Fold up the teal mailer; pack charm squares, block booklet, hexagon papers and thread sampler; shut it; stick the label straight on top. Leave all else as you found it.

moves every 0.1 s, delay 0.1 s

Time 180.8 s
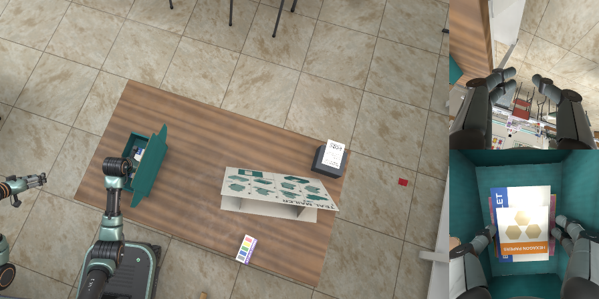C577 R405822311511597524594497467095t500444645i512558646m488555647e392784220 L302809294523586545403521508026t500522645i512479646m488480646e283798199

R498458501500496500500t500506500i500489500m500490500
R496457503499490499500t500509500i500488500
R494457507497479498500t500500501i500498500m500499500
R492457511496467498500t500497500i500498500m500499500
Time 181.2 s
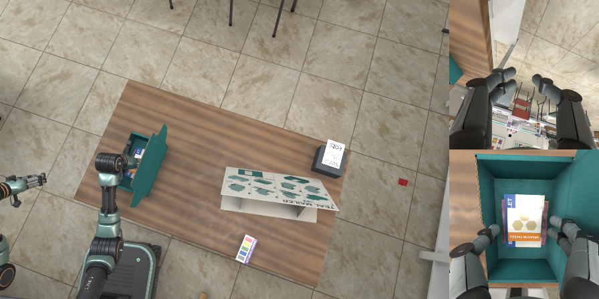C577 R403804313508597524598496483078t500452646i512548646m488547647e392779226 L302809294523586545403521508026t500522645i512479646m488480646e283798199

R494455514498461497500t500499500i500497500m500498500
R498452516501459496500t500502499
R503450519504459495500t500505500
R507449521507459494500i500498500m500498500
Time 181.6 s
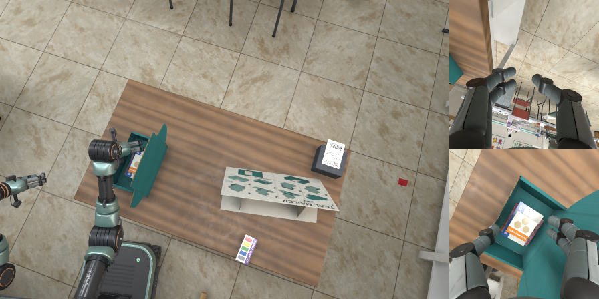C577 R402785320500597526591489541077t500451645i512545646m488545647e396768236 L302809294523586545403521508026t500522645i512479646m488480646e283798199

R514447520509460493500t500508500i500495500m500495500
R521445517510460492500t500499500i500499500m500499500
R530447513511463491500t500504500i500496500m500496500
R536450509510467490500t500499500i500502500m500502500
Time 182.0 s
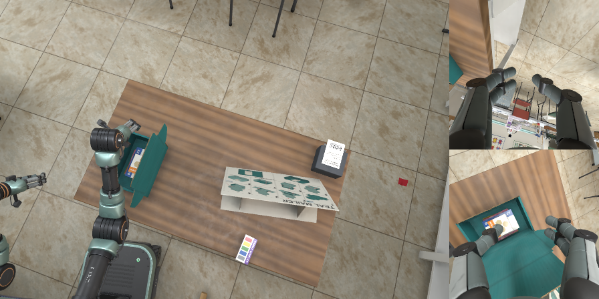C577 R410763328493593537553472580071t500454646i512543646m488543647e406755243 L302809294523586545403521508026t500522645i512479646m488480646e283798199

R542453504509472490500
R546455500509475491500
R550461496508480492500t500499500
R552465492506485493500
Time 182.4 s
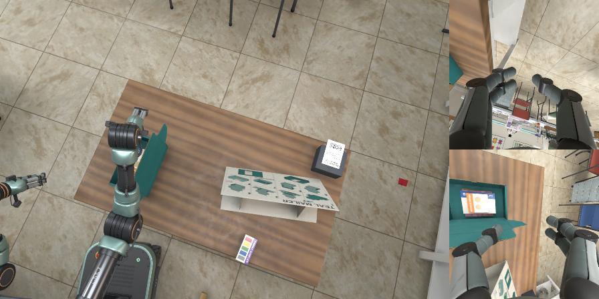C577 R429744329490589545516457589072t500455646i512544646m488544647e421744244 L303809294523586545403521508026t500522645i512479646m488480646e283798199

R555469488505488494500
R555473484504491494500
R556477480503494495500
R556481478503496496500
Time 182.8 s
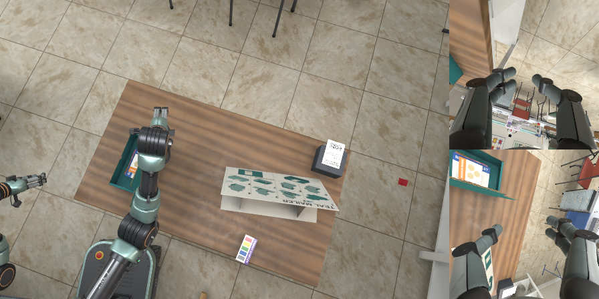C577 R453733323490587548500451587072t500455646i512544646m488544647e435735240 L303809294523586545403521508026t500522645i512479646m488480646e283798199

R556485475502498497500
R555488472501500497500
R554492470500501498500
R552496468499502498500
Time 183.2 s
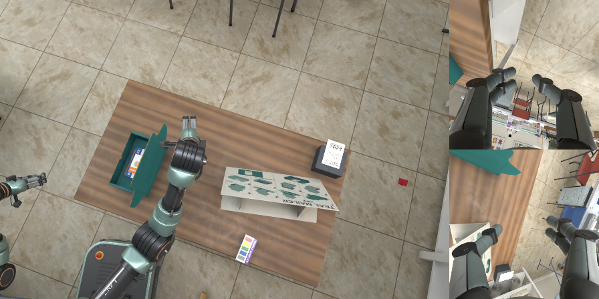C577 R477728312493586550497450587072t500455646i512544646m488544647e448729232 L303809294523586545403521508026t500522645i512479646m488480646e283798199

R552499465498503499500
R549503463497503499500
R548508461497503499500
R544512460496503500500
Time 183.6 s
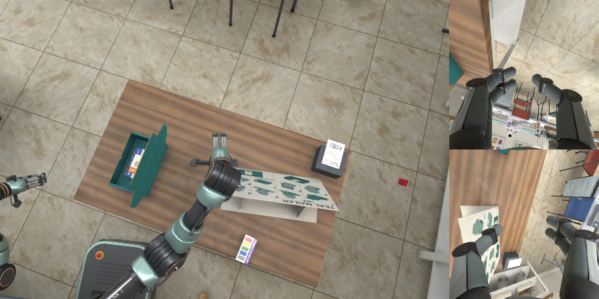C577 R499730297495588547500453588072t500455646i512544646m488544647e457725222 L303809294523586545403521508026t500522645i512479646m488480646e283798199

R542517458495503500500
R538521458494502500500
R535527456492500499500
R531531456491498499500
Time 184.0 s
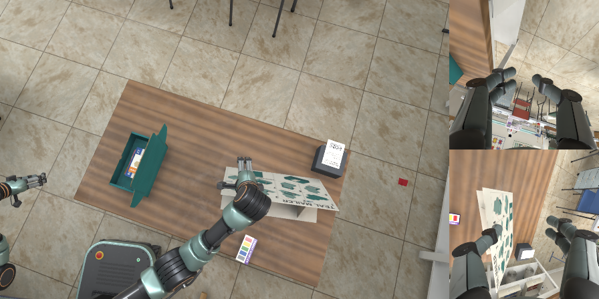C577 R516740279496592539502461592072t500455646i512544646m488544647e464725212 L303809294523586545403521508026t500522645i512479646m488480646e283798199

R526534456491496499500
R521538456490494499500
R516541456489491499500
R512544457488488499500
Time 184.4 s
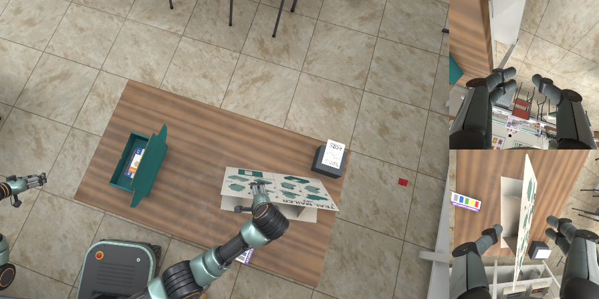C577 R526756260494597525493475597072t500455646i512544646m488544647e468729203 L303809294523586545403521508026t500522645i512479646m488480646e283798199

R507546459488484500500
R502546461488480500500
R497548461488476501500
R494549462488474502500
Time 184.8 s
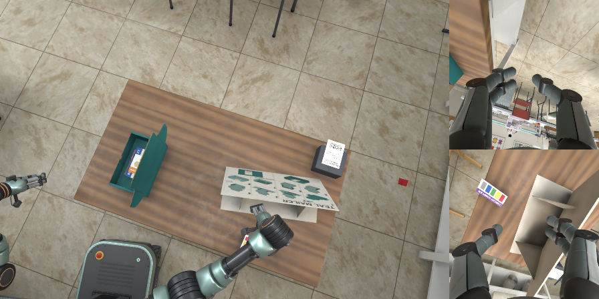C577 R528777243489599505466492594072t500455646i512544646m488544647e470736195 L303809294523586545403521508026t500522645i512479646m488480646e283798199

R493550465490472502500
R493553468492469502500
R491552470494468503500
R489549472496468504500
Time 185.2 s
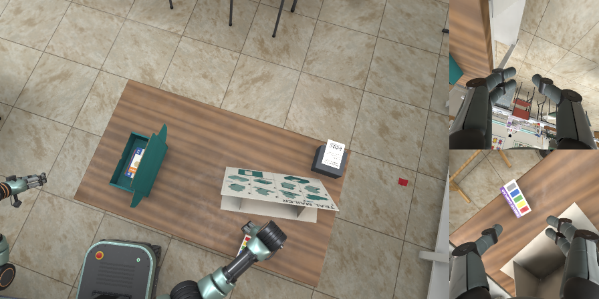C577 R525799229488598488429500571072t500455646i512544646m488544647e470744186 L303809294523586545403521508026t500522645i512479646m488480646e283798199

R487543474497471505500
R487536476497475506500
R490523484498484504500
R494510493499493502500
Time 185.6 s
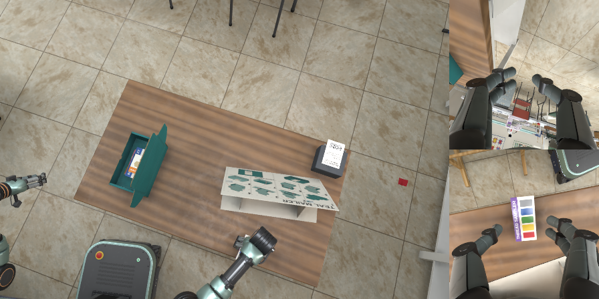C577 R521815220486597479409496541072t500455646i512544646m488544647e469749179 L303809294523586545403521508026t500522645i512479646m488480646e283798199

R497501497
hold
hold
hold
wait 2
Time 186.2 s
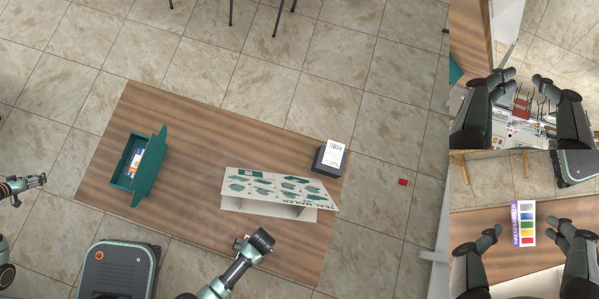C577 R520816219486597478408496540072t500455646i512544646m488544647e469750179 L303809294523586545403521508026t500522645i512479646m488480646e283798199

R498499499
R497499499
hold
hold
R500512498
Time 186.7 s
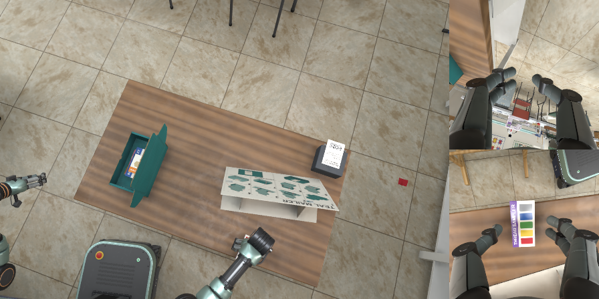C577 R520816219486597478408496540072t500455646i512544646m488544647e469750179 L303809294523586545403521508026t500522645i512479646m488480646e283798199

R500525498501501500500
R499527499
R499520499t500504500i500496500m500496500
R499514499t500512500i500488500m500488500
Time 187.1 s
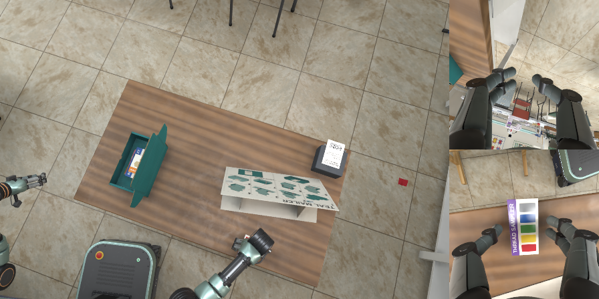C577 R520826219486597479409495541072t500455646i512544646m488544647e467754183 L303809294523586545403521508026t500522645i512479646m488480646e283798199

R499511499i500488500
R499505499t500512500i500488500m500488500
Rt500512500i500488500m500488500
Rt500502500i500499500m500499500
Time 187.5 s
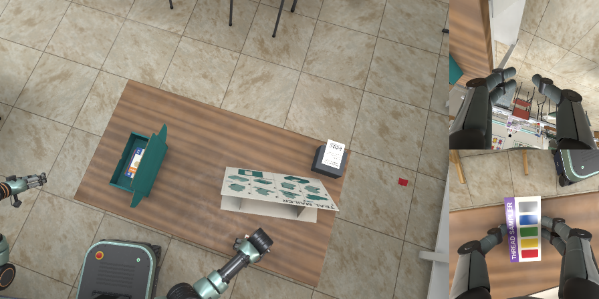C577 R520829219486597479409496541051t500465646i512533647m488533647e466755185 L303809294523586545403521508026t500522645i512479646m488480646e283798199

Rt500507498i500496499m500496499
Rt500512497i500493498m500493498
Rt500513497i500491498m500491498
Rt500514497i500489498m500489498
hold
R499498499t500513497
R499490499
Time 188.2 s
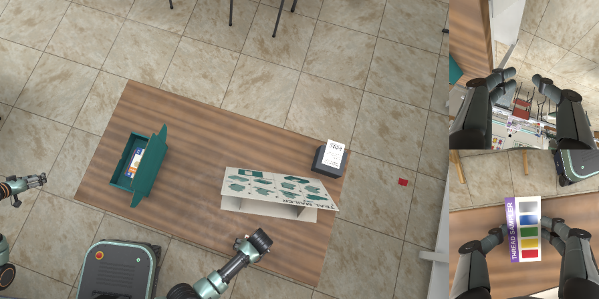C577 R520829219486597479409496541049t500467646i512533647m488533647e466755185 L303809294523586545403521508026t500522645i512479646m488480646e283798199

R500479500500501500500
R502468503500504499500
R505461508500510497500
R509455516502518495500
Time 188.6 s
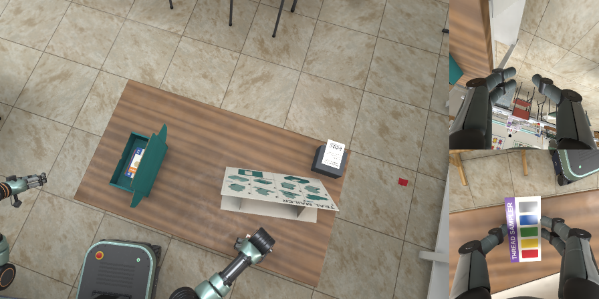C577 R522818221486597480412497547049t500467646i512533647m488533647e468751183 L303809294523586545403521508026t500522645i512479646m488480646e283798199

R512451522503525494500
R511446525503530495500
R508442526504532496500
R505441527505532497500
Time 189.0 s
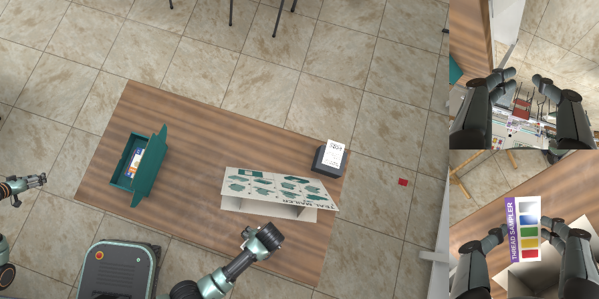C577 R527797232487599490438500578049t500467646i512533647m488533647e470743191 L303809294522586545403521508026t500522645i512479646m488480646e283798199

R503442528507532498500
R502445530509529499500
R501447532510527498500
R499448534511524499500
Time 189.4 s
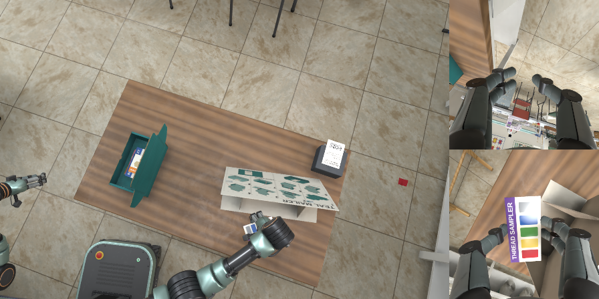C577 R529774245489599507476490597049t500467646i512533647m488533647e469733199 L303809294523586545403521508026t500522645i512479646m488480646e283798199

R496447536512522499500
R492448536512519500500
R488449536512517501500
R484450537512514502500
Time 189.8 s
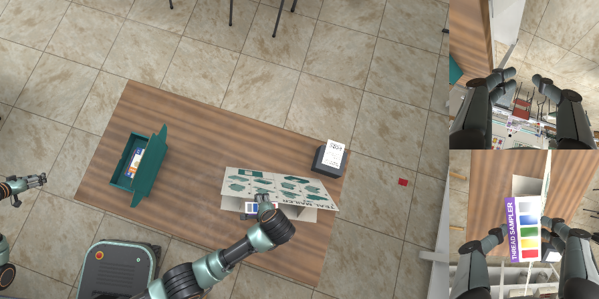C577 R527752261493596526505474596049t500467646i512533647m488533647e468724206 L303809294523586545403521508026t500522645i512479646m488480646e283798199

R480452537511512502500
R476455537510510501500
R473458537510507501500
R469459538509505501500
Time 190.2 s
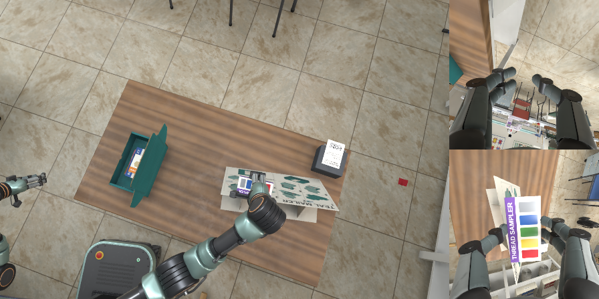C577 R518733278496591541520460590049t500467646i512533647m488533647e464720214 L303809294523586545403521508026t500522645i512479646m488480646e283798199

R466462537508504501500
R461466537508503501500
R458470536507502501500
R455474536506501502500
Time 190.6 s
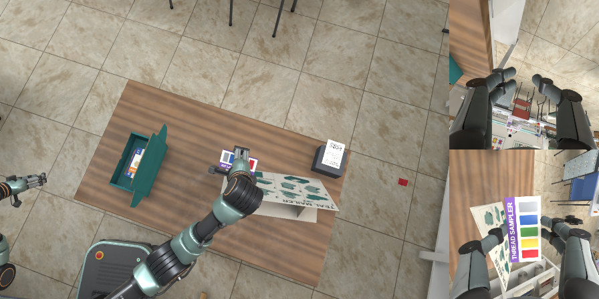C577 R503719295497586551524451584049t500467646i512533647m488533647e458717222 L303809294523586545403521508026t500522645i512479646m488480646e283798199

R452477536505501502500
R449482534504500501500
R447487532503500501500
R445493530502500501500
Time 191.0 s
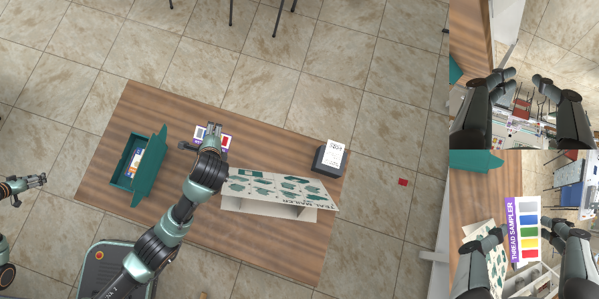C577 R482711310496583556526447581049t500467646i512533647m488533647e448717232 L303809294523586545403521508026t500522645i512479646m488480646e283798199

R445498529502501502500
R443503527501501503500
R442508524500502503500
R442514521499503503500
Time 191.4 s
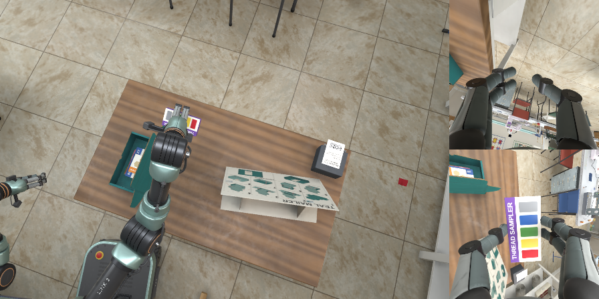C577 R458713323495582557530447579049t500467646i512533647m488533647e437723241 L303809294523586545403521508026t500522645i512479646m488480646e284798199

R443518519498504504500
R444523516497506505500
R446527513496508505500
R447533510495511506500
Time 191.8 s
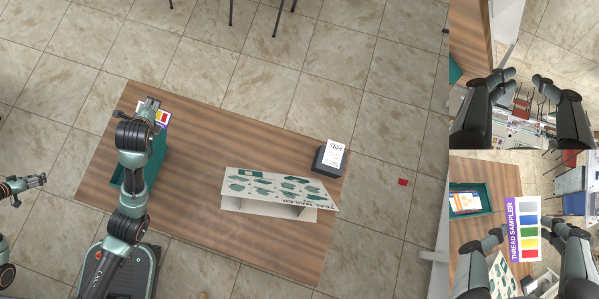C577 R435723330494584554540453578049t500467646i512533647m488533647e423731246 L303809294523586545403521508026t500522645i512479646m488480646e284798199

R451537507495513507500
R454543502494515508500
R459545498493517508500
R463550494492520508500
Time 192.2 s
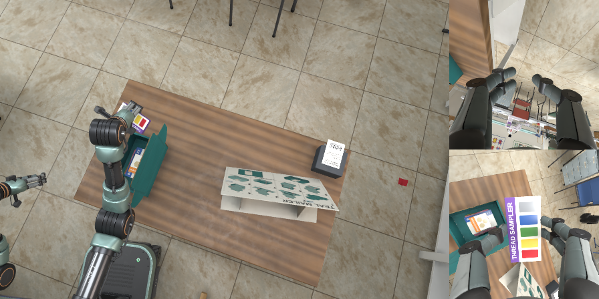C577 R415741332496588547561465571049t500467646i512533647m488533647e409744247 L303809294523586545403521508026t500522645i512479646m488480646e284798199

R469552491492523508500
R475554487492525508500
R479557484491527508500
R485556480491529507500
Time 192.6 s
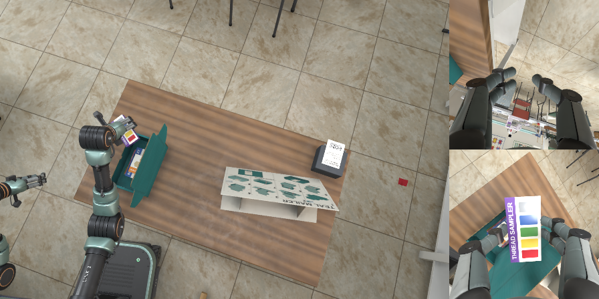C577 R404765328501593537586481547049t500467646i512533647m488533647e398758242 L302809294523586545403521508026t500522645i512479646m488480646e284798199

R491555477492530506500
R495556475493531506500
R498555475494531505500
R503553478497531504500
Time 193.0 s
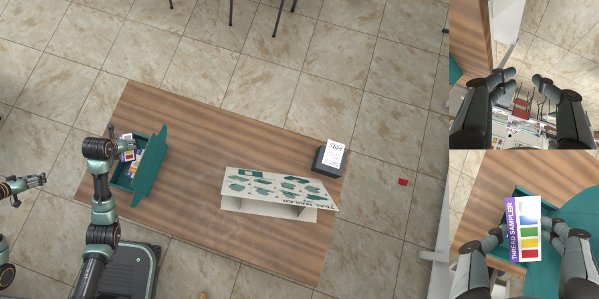C577 R401789318506597525600492505049t500467646i512533647m488533647e392771233 L302809294523586545403521508026t500522645i512479646m488480646e283798199

R505548481500530503500
R506538485501525502500
R505526489501517501500
R503513494501509501500
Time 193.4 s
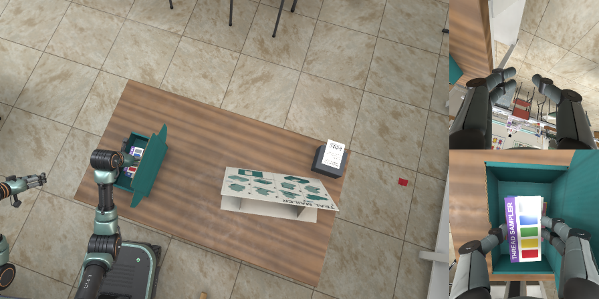C577 R404806311512597522595495470049t500467646i512533647m488533647e391780225 L302809294523586545403521508026t500522645i512479646m488480646e283798199

hold
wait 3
R500499499
R501499499
hold
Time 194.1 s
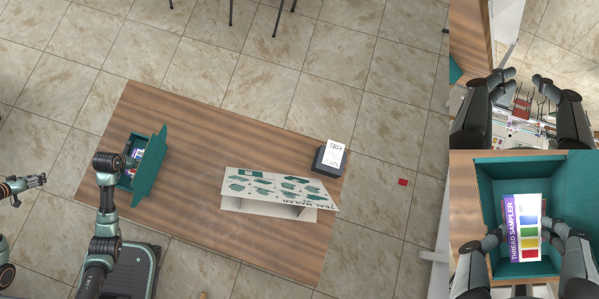C577 R404807311512597523595496468049t500467646i512533647m488533647e391780224 L302809294523586545403521508026t500522645i512479646m488480646e283798199

hold
hold
R504511497
R507524496
R505530496
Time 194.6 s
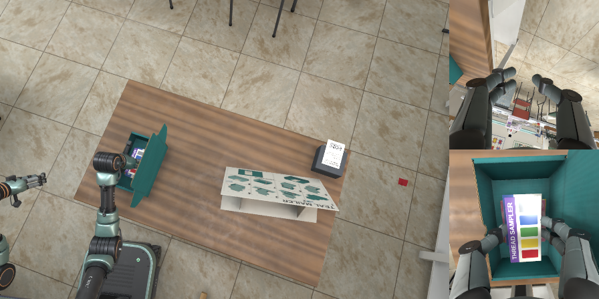C577 R405811311512597522595496468049t500467646i512533647m488533647e392782222 L302809294523586545403521508026t500522645i512479646m488480646e283798199

R502527498t500510498i500492499m500492499
R500519499t500503500i500497500m500497500
R500510499t500499500i500501500m500501500
R499503499t500498500i500502500m500502500
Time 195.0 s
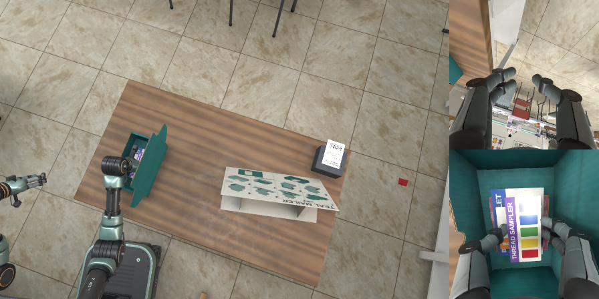C577 R406821310512597522595496468050t500466646i512534647m488533647e393784220 L302809294523586545403521508026t500522645i512479646m488480646e283798199

Rt500497500i500503500m500503500
R500499499t500496500i500504500m500504500
Rt500495500i500505500m500505500
Ri500503500
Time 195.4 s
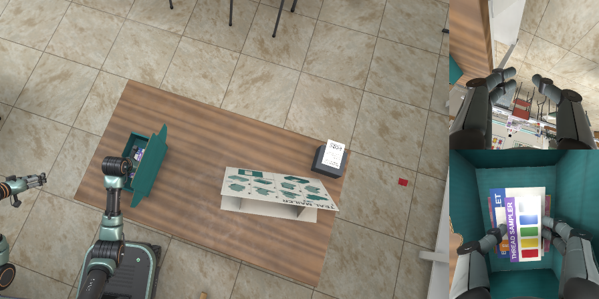C577 R406821310512597523595496468057t500462646i512537647m488537647e393784220 L302809294523586545403521508026t500522645i512479646m488480646e283798199

Rm500502500
R500496499 L500497499
R500482499 L500484499
R499466500t500504500i500496500m500496500 L500471499
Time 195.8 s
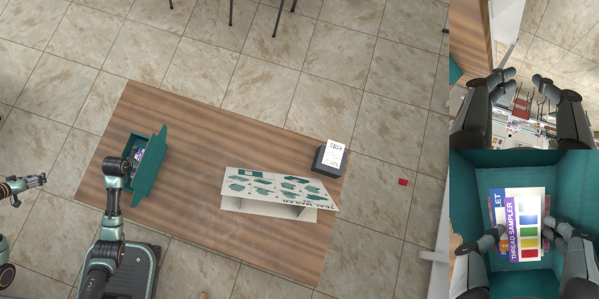C577 R406820310512597522595496468063t500459646i512539647m488539647e393783220 L302808294523586545403521508026t500522645i512479646m488480646e284798201

R494459501500497501500t500512500i500489500m500489500 L500477499
R488458502501493503500t500504499i500497499m500497499 L500488499
R483453501503490504500t500502500i500498500m500497500
R482445500506489503500t500501500i500499500m500499500
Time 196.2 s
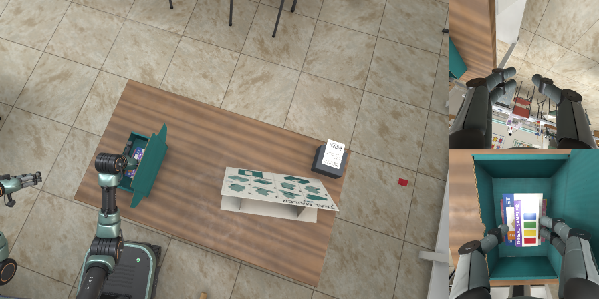C577 R403804311507597524597499474049t500466646i512533646m488533647e391780225 L303800294523586545403521508026t500522645i512479646m488480646e285797204

R485441502511491502500t500507499i500495499m500494499
R490440505516495500500t500503500i500497500m500497500
R497438504518499499500t500502500
R502437501519501498500t500506499i500495500m500495500
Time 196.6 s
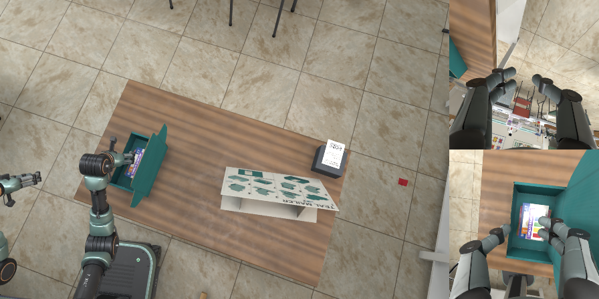C577 R397779313503591542599504485043t500469645i512530646m488530646e388776228 L302800294523586545403521508026t500522645i512479646m488480646e285797204

R507438496519503497500t500502500i500499500m500499500
R511440492518506496500t500506499i500495499m500495499
R515442490520510497500t500498500i500500501m500500501
R518450490520511499500m500500501
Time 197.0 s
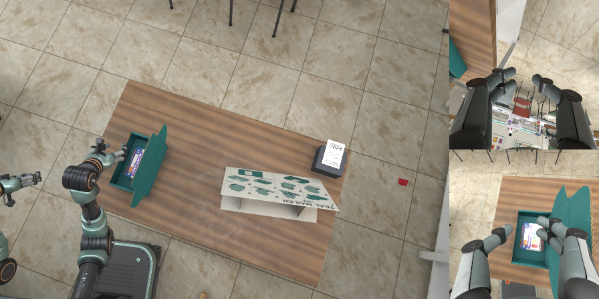C577 R401752312510575565598504480037t500473645i512527646m488527646e385774230 L303800294523586545403521508026t500522645i512479646m488480646e285797204

R515464492518509501500t500497501i500501501m500501501
R509480496513506502500
R504493499506503501500m500500499
R501498499502501500500
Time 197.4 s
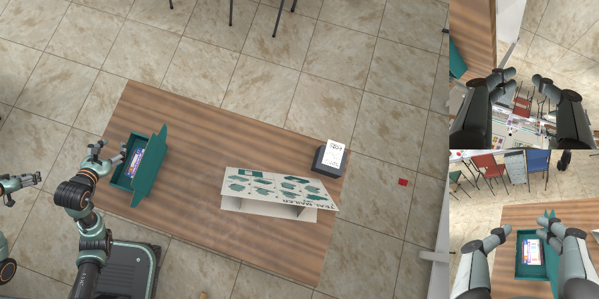C577 R406739310518559579595511470040t500471646i512528647m488528647e385775229 L303800294523586545403521508026t500522645i512479646m488480646e285797204

hold
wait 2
R500499499
hold
L501499499
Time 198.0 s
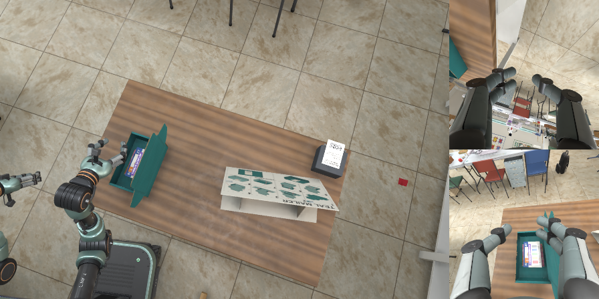C577 R406739310518559579595511470040t500471646i512528647m488528646e384775229 L302800294523586545403521508026t500522645i512479646m488480646e285797204

hold
hold
hold
B500501499
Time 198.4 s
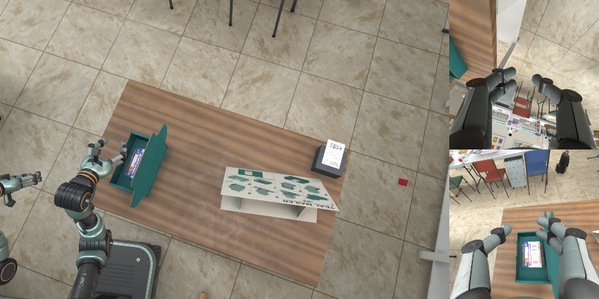C577 R406739310518559579595511470040t500471646i512528647m488528646e384775229 L303800294523586545403521508026t500522645i512479646m488480646e285797204

B501506494
B503512487
L498499500 B505518481
B506524475
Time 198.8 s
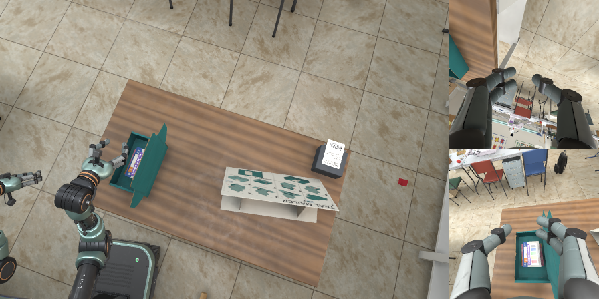C577 R407739309520559578594511467040t500471646i512528647m488528646e383775229 L303800297524586544403521511026t500522645i512479646m488480646e282797207

B508531468
B510537462
B512542456
B513546450
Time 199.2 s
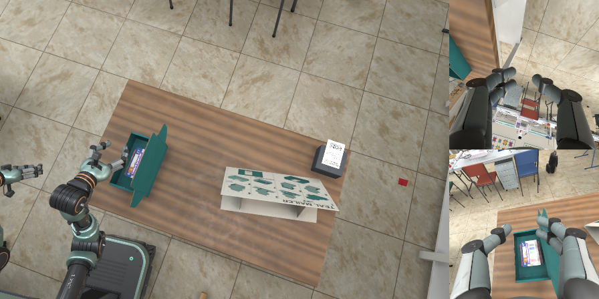C577 R408739306529559576590511457040t500471646i512528647m488528646e375775229 L304800305529586542405521522026t500522645i512479646m488480646e273797219

B514550446
B515554442
B517558437
B519562433
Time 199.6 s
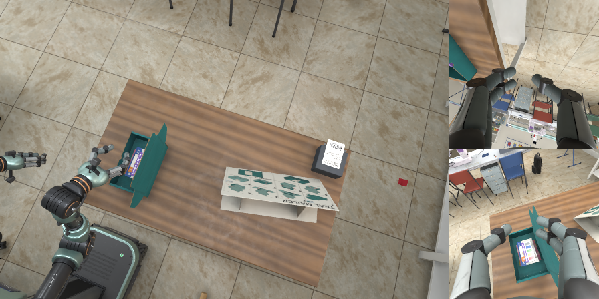C577 R411739301541559570581511442040t500471646i512528647m488528646e365775231 L307800318535586536410521538026t500522645i512479646m488480646e262797238

B519564432
L500500500 B520568428
B521569425
B522571423
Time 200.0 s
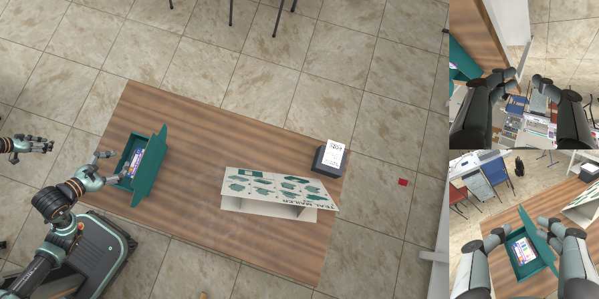C577 R411739295555559559567511427040t500471646i512528647m488528646e352775235 L314800333542586528420521556026t500522645i512479646m488480646e254797264

B522571424
B522570424
B522570424
B522571423
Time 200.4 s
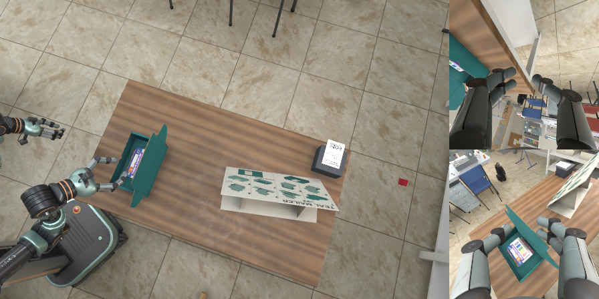C577 R411739288567559545549511413040t500471646i512528647m488528646e340775243 L325800347547586517434522572026t500522645i512479646m488480646e251797294

B521571424
B520567428
B519565430
B518562433
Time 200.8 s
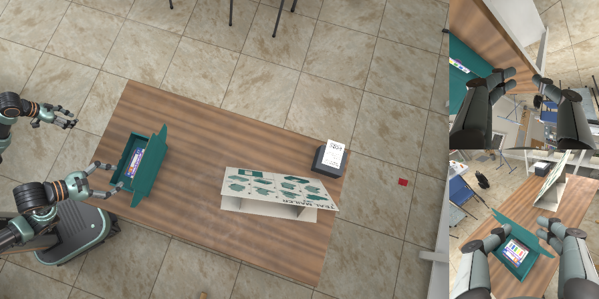C577 R409739282575559529529511405040t500471646i512528647m488528646e330775253 L338800358550586506452522585026t500522645i512479646m488480646e254797322

B517559437
B517556440
B515551445
B513546450
